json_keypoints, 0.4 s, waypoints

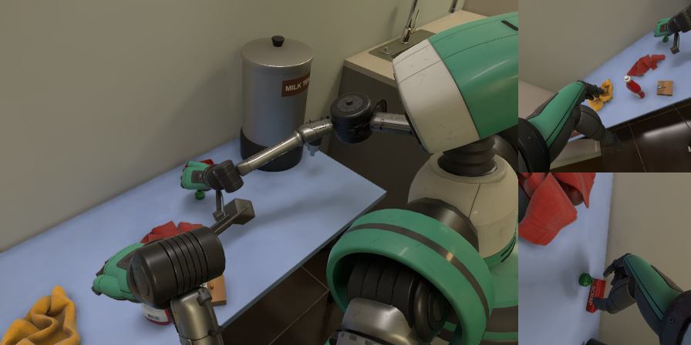R 697 5 57, 41 -57 -71, 81 59 0, 31, tips 15 15 124, 15 79 125, 6 44 74, -10 41 66, -22 39 60. L 340 405 328, 0 0 -100, -100 0 0, 96, tips 15 12 123, 21 -106 124, 4 -106 125, -13 -107 122, -28 -104 102. Base. Camera 60 533 801, 47 -60 -65, -77 -64 3
{"right": {"points": [647.3, 73.8, 141.6, 676.4, -9.8, 56.6, 717.6, 20.0, 56.7], "thumb": [14.9, 15.4, 124.4], "index": [15.0, 78.8, 125.4], "middle": [6.4, 43.7, 74.0], "ring": [-9.9, 40.6, 66.1], "little": [-21.7, 38.7, 59.9]}, "left": {"points": [339.7, 405.2, 448.1, 281.6, 405.2, 328.2, 397.6, 405.1, 328.0], "thumb": [15.0, 12.0, 123.1], "index": [21.1, -105.7, 124.2], "middle": [4.0, -106.2, 125.3], "ring": [-12.5, -106.9, 121.5], "little": [-28.1, -104.4, 102.2]}, "base": [0.0, 0.0, 0.000]}

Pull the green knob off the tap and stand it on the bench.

{"right": {"points": [650.1, 74.9, 130.4, 680.0, -8.4, 45.5, 720.8, 21.7, 45.5], "thumb": [14.9, 15.8, 124.4], "index": [15.6, 78.5, 125.7], "middle": [6.6, 43.8, 74.1], "ring": [-10.0, 40.6, 65.3], "little": [-21.4, 38.7, 60.0]}, "left": {"points": [339.5, 405.1, 448.3, 281.4, 405.1, 328.3, 397.4, 405.0, 328.3]}, "base": [-0.1, -0.1, 0.000]}
